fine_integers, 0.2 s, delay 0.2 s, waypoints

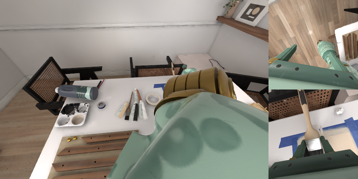R 126 -775 798, 31 -48 -82, -84 -55 1, 50. L 385 432 1182, 0 0 -100, 0 -100 0, 110. Base. Head -62 45. Camera 109 -71 1362, 33 -62 -71, -88 -47 0
12601,-77543,79811,24216,-13007,7518,5014,38546,43243,118171,31415,-4,6,11000,0,0,0,-10773,7915

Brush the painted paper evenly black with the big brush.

14138,-79737,79878,24170,-12993,7539,4030,38549,43229,118148,31415,8,-18,11000,20,9,6,-10633,7938
